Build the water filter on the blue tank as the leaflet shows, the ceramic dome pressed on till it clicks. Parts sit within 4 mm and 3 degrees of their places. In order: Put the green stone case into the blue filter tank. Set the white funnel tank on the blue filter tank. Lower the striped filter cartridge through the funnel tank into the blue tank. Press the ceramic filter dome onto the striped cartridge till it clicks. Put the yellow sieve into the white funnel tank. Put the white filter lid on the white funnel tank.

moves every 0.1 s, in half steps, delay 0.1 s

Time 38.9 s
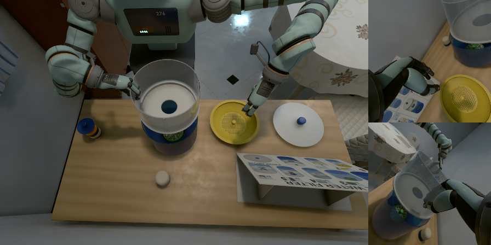C566 R457628331529595495594470485000t511535603i518545604m504546606e381648357 L546631322495598518541485590025t513479604i518442605m504442605e597586397

R503516505
R499512504
hold
hold
hold
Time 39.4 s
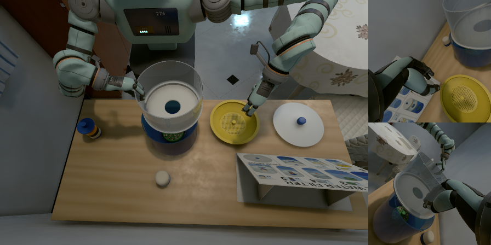C566 R458631332530595496594470487000t511535603i518545604m504546605e383651359 L546631322495598518541485590025t513479604i518442605m504442605e597586397

Rt507530482
hold
R496496502
R496496502498500496500
hold
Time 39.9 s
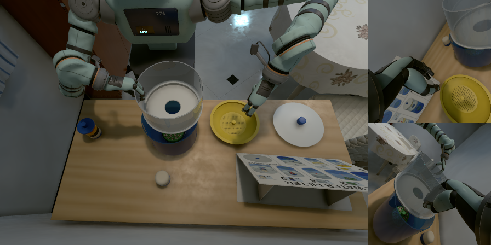C566 R458631332530595496594470487000t512535604i518545604m504546605e383651359 L546631322495598518541485590025t513479604i518442605m504442605e597586397

hold
R494500498499500492500
R489506491498500483500
R486510489496500479500
R486510489496500479500
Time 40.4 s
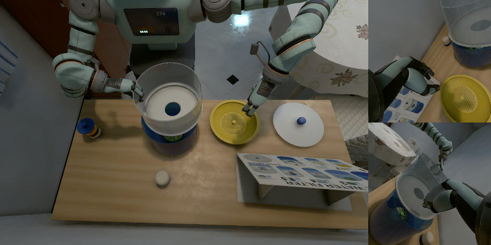C566 R457632330536593495592464487000t513535604i518545604m504545605e383655362 L546631322495598518541485590025t513479604i518442605m504442605e597586397

R486510489498500480500
R488512490497500482500e520534526
R492518494e520530523
R494522501e512520520
R488512506500500500500e496508512
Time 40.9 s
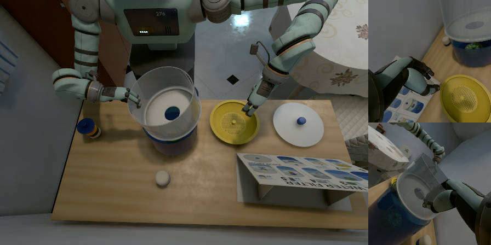C566 R455637327549587493586451489000t513535604i518545604m504545605e387665369 L546631322495598518541485590025t513479604i518442605m504442605e597586397

R481502505501500506500e483494502
R487498503503500513500t506530482i499489495m501484490e481480485
R499496502503500518500e484470475
R506496502502500517500
R507494501502500514500
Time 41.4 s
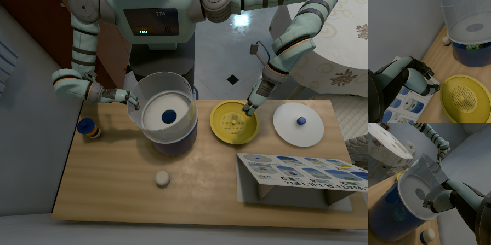C566 R453640327540592495591460488000t513536603i517545604m503545605e383662368 L546631322495598518541485590025t513479604i518442605m504442605e597586397

R507496501500500513500m502485490
R507496501500500510500
R504496501501502506500
hold
R499498502498500499500
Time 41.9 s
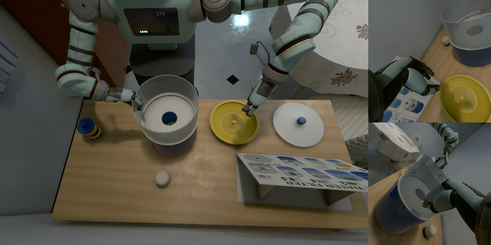C566 R455639327528596496595472487000t513536603i517545604m503545605e382656362 L546631322495598518541485590025t513479604i518442605m504442605e597586397

hold
hold
R499498502500500500500t503516493i500494498m500492496
Rt499500500i500499500m500499500
Rt500499500i500501500m500501500
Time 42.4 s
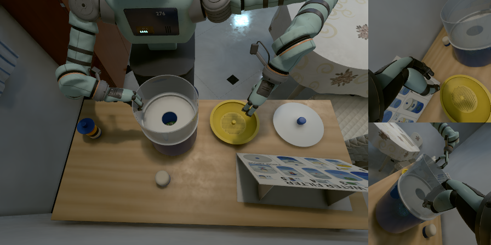C566 R455639327527596496595473487000t513535604i517546604m503545605e382655362 L546631322495598518541485590025t513479604i518442605m504442605e597586397

Rt500499500i500502500m500502500
Rt500499499m500502499
Rt500498500i500503500m500503500
Rt500490500i500511500m501509500
R497498503t500487500i500515500m500510500
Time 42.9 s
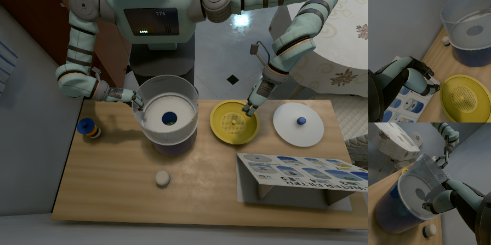C566 R455640327527596496595472487004t512532604i517548604m503548605e382655362 L546631322495598518541485590025t513479604i518442605m504442605e597586397

Rt500491501i500512501
Ri501503501
Ri501497500m500501500
Ri500496500
R499486502
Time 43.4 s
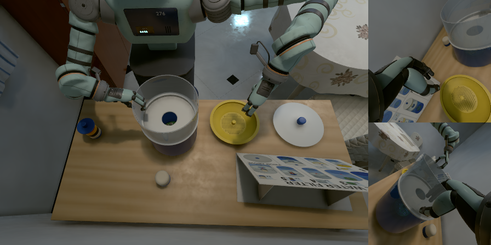C566 R455640327527596496595472487026t512521605i518560605m503558605e382656362 L546631322495598518541485590025t513479604i518442605m504442605e597586397

R499464502e501478480
R497438503e498458468
R497418503e494438459
R493416502500502500500e489432463
R486428502502504501500e486440473
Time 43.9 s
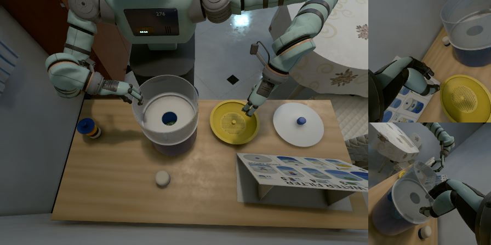C566 R455628327527596496595472487025t512521605i517558605m503558605e381647356 L546631322495598518541485590025t513479604i518442605m504442605e597586397

R470450502502506504500t500496499i500504500m500504500
R452472500502510507500
R436492500502514510500
R426506500504518511500t500498500e445488527
R420522497506520512500e444502537
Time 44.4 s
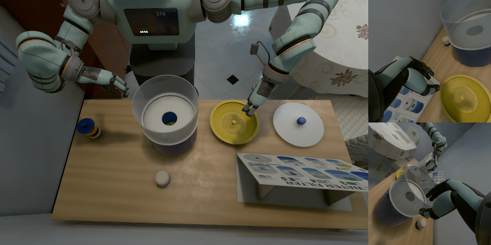C566 R447617327523597495595477481031t512518604i517561605m503561605e371634354 L546631322495598518541485590025t513479604i518442605m504442605e597586397

R417540498507520513500e444510547
R416552496507520513500e448518555
R419558499507520513500e455524556
R422562499507520513500e462528557
R423564497508520512500e468530556
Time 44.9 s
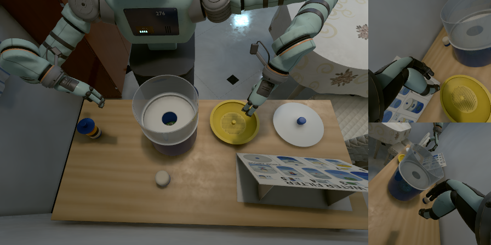C566 R422629326510600499591490460033t512516604i517562605m503562605e357638368 L546631322495598518541485590025t513479604i518442605m504442605e597586397

R424564495507520511500e475528554
R424566495508520512500e480528553
R427564498508518512500e487526548
R432560499508518509500e489524542
R444552499507514508500e495522532
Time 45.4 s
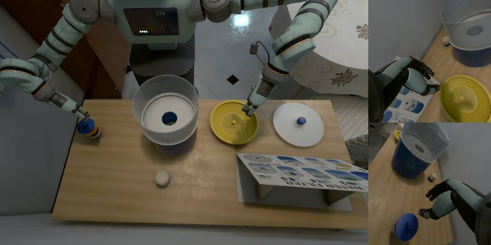C566 R401648325500600506582503443033t512516604i517562605m503562605e350646384 L546631322495598518541485590025t513479604i518442605m504442605e597586397

R464538500505510507500e502518520
R482522501
R493510502
hold
hold
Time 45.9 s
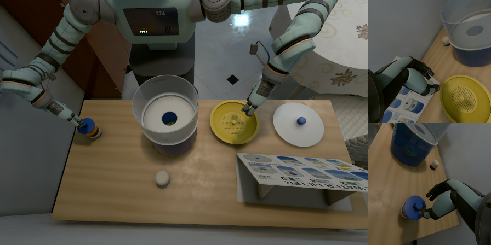C566 R392657324497599510577508437033t512516604i517562605m503562605e350650390 L546631322495598518541485590025t513479604i518442605m504442605e597586397

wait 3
R502496501
hold
hold
R499498502
hold
R499500502
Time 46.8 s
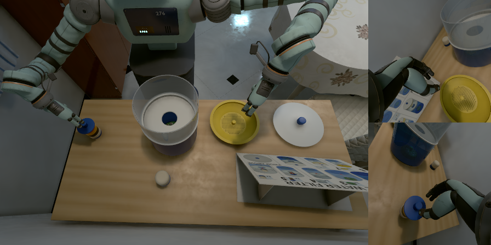C566 R392657324497599510577509437033t512516604i517562605m503562605e350650390 L546631322495598518541485590025t513479604i518442605m504442605e597586397

R500512500
R500526500
R502532501
R500534503t501503500i500498500m500498500
R499532502t501505500i500496500m500495500
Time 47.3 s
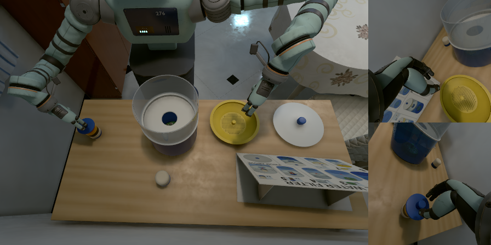C566 R392664324497599510577509437033t512516604i517562605m503562605e352653391 L546631322495598518541485590025t513479604i518442605m504442605e597586397

R499526502i500496500e516524505
R500514503t500504500i500496500m500495500
Rt500503500i500496500m500495500
Rt500503500i500496500m500495500
Rt500503500i500496500m500495500
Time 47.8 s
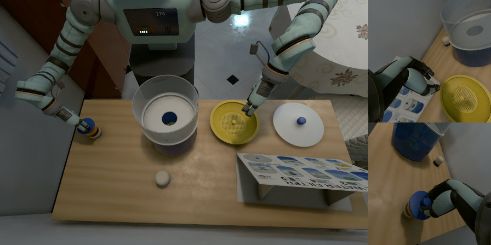C566 R392669324497599510577509437020t513522604i517556605m503554605e355658393 L546631322495598518541485590025t513479604i518442605m504442605e597586397

Rt500504500i500501500m500495500
Rt500502499i500498499m500499499
Rt500508497i500494498m501498498
Rt501510497i500492498
Rm500497499
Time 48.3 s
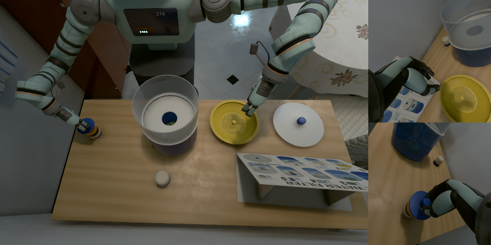C566 R392669324497599510577509437017t513524604i518554605m503552605e355658393 L546631322495598518541485590025t513479604i518442605m504442605e597586397

Rt501510498
Rm500496499
hold
hold
R500474500
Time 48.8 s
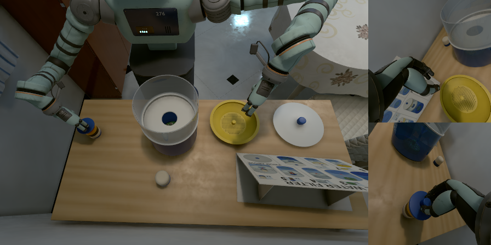C566 R392669324497599510577509437016t513524604i518554605m503552605e355658393 L546631322495598518541485590025t513479604i518442605m504442605e597586397

R503450503499502502500
R517428504499504502500t501511497i499492498e480454471
R533414501500506500500e483446458
R546408501501506498500t501513496i500491497m500496498e486436450
R554408503501508498500t501515496i500490497m500495498e491432447
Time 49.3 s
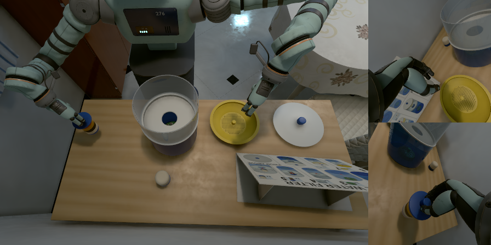C566 R397653324496599510575509434016t513525604i517554605m503552605e350648387 L546631322495598518541485590025t513479604i518442605m504442605e597586397

R557408502500510500500e495428445
R557408502498510499500t501515495i499489497m501494498e502426443
R557408502500508497500e509424443
R557408502500508497500e517420444
R557408502498510499500e524420448
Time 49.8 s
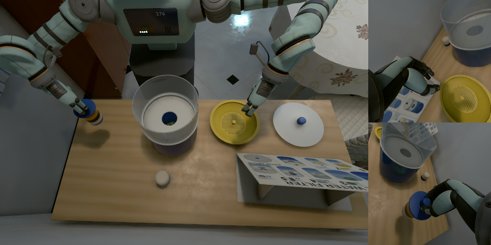C566 R413628324497599510569509428015t513525604i518554606m504552605e349628372 L546631322495598518541485590025t513479604i518442605m504442605e597586397

R557406502500510500500e530418450
R557408502501508498500e539416452
R557410502500508497500e542422457
R560412502498510499500e547426461
R564418503498512499500
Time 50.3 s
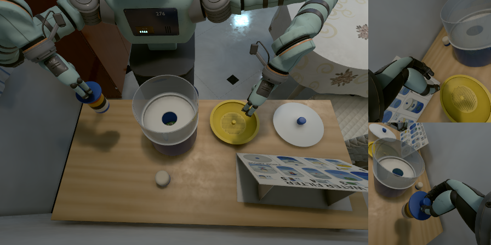C566 R429604323498599511563509423015t513525604i518554606m504552605e358604359 L546631322495598518541485590025t513479604i518442605m504442605e597586397

R570432502498512499500
R574446503498512499500
R584460504498512499500
R593474503498514499500e577462472
R597488504498516499500e585474471
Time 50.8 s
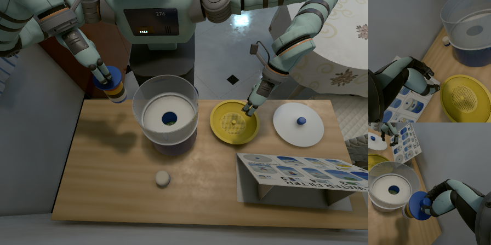C566 R450590323499599511553510416015t513525604i518554606m504552605e374585351 L546631322495598518541485590025t513479604i518442605m504442605e597586397

R598496502498516499500
R588508502500514497500
R574516503500512497500
R557524502498510499500
R543534504497508497500t502515495
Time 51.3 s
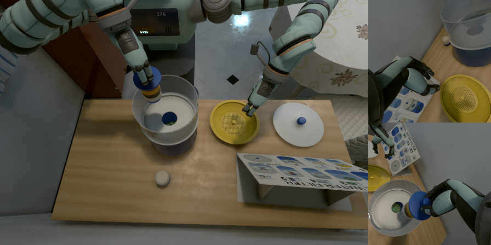C566 R475592323500599511541510409015t513525604i518554606m504552605e396578345 L547631322495598518541485590025t513479604i518442605m504442605e597586397

R529554503e524540483
R516574503500502497500e511560480
R504586501e498566483
R499586504500500500500e493566487
R496568505
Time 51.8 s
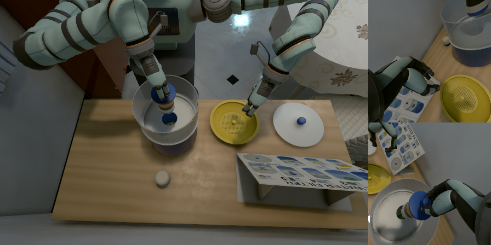C566 R481612323502599510538509408015t513525604i518554606m504552605e400588341 L546631322495598518541485590025t513479604i518442605m504442605e597586397

R497544503
R497522503
hold
hold
R499494502
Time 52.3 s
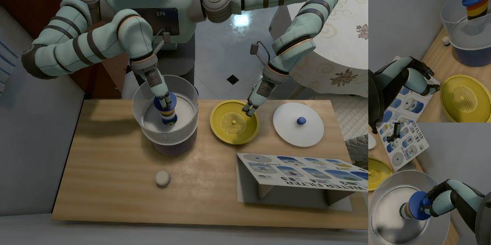C566 R481621323502599510538509408015t513525604i518554606m504552605e399597340 L546631322495598518541485590025t513479604i518442605m504442605e597586398

hold
hold
R497496503
hold
R496496505
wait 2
R496494502
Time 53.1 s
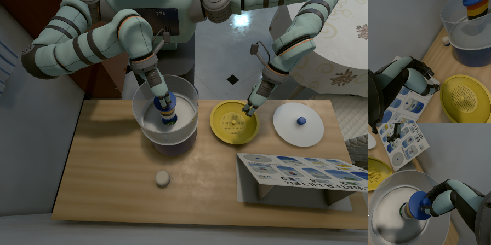C566 R481621323502599510538509408015t513525604i518554606m504552605e399597340 L546631322495598518541485590025t513479604i518442605m504442605e597586397

hold
hold
R497508503495500496500
R499520502491500495500
R499532502
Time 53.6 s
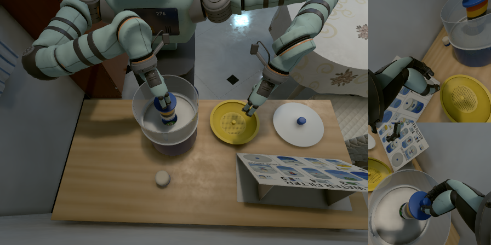C566 R481622323503600509538507408015t513525604i518554606m504552605e398598340 L546631322495598518541485590025t513479604i518442605m504442605e597586397

R497542503497500497500
R497550503
R497556503e500554500
R499558504
R497556503
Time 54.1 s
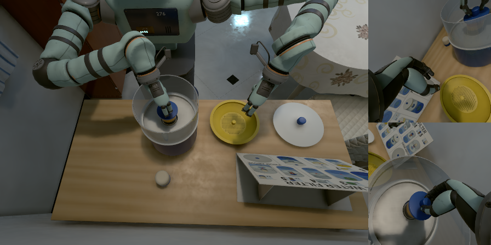C566 R481637323504600506538504407015t513525604i518554606m504551605e397609340 L546631322495598518541485590025t513479604i518442605m504442605e597586397

R497548503
R497540503
R497530503
R497520503
R499508502
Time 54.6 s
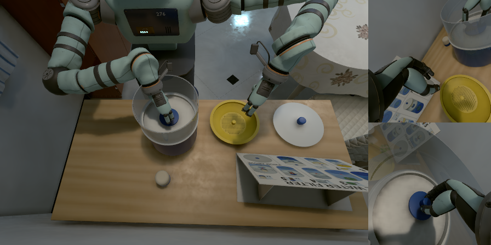C566 R481650323504600505538503407015t513525604i518554606m504551605e396619341 L546631322495598518541485590025t513479604i518442605m504442605e597586397

R499500502
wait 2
Rt501508498i500494498m500497499
Rt499500500i500499500m500499500
Rt500499500i500501500m500501500
Rt500499500i500502500m500502500
Rt500499500i500502500m500503500
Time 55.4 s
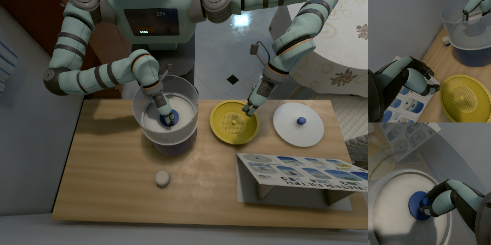C566 R481651323504600505538503407018t513523604i518555606m504552606e396620341 L546631322495598518541485590025t513479604i518442605m504442605e597586397

Rt500498500i500503500m500503500
Rt500494500i500505500m500507500
Rt500495500
Rt500497500i500502500
hold
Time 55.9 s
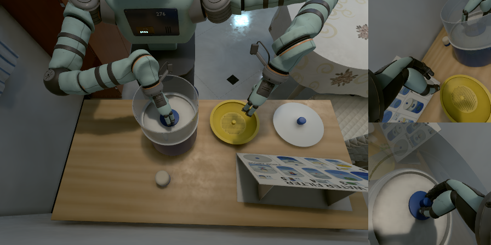C566 R481651323504600505538503407027t513520604i518559606m504558606e396620341 L546631322495598518541485590025t513479604i518442605m504442605e597586397

R497484503
R497462503
R499436502t500495500i500505500m500505500
R499412502t500490500i500510500m500510500e508442493
R497400500t500485500i500515500m500515500e508436496
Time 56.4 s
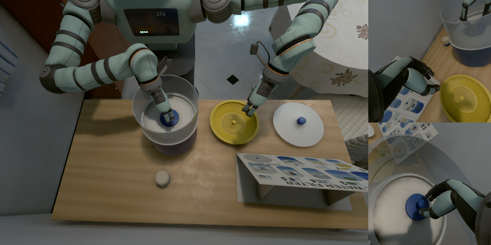C566 R481643323504600505538503407032t513517604i518562606m504562606e396614340 L546631322495598518541485590025t513479604i518442605m504442605e597586397

R497402497500498500500t500484500i500516500m500516500e508436499
R494416488500494500500e507450501
R493438477499492502500e503476500
R492454462499488502500
R489464447497482500500
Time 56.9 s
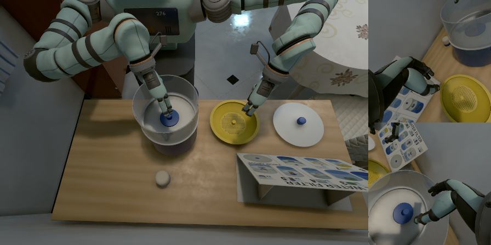C566 R480620320503600505541503409069t513499605i518581606m503580606e398600340 L546631322495598518541485590025t513479604i518442605m504442605e597586397

R487474430497478500500
R482486414496474502500
R481500408494470501500
R482514411494470501500
R481526418494474501500
